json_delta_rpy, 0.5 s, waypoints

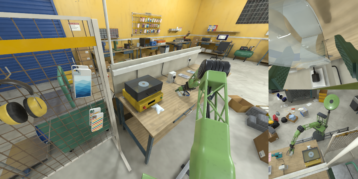R 1149 -42 43, 61 24 -75, -37 93 0, 79. Base. Head 18 34. Camera 24 222 741, 78 26 -56, 31 -95 0

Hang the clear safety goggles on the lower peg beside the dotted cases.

{"arm": {"position": {"x": 0.7, "y": 0.5, "z": -1.7}, "grip": 0.37}, "head": {"pan": 0.1, "tilt": -0.1}}
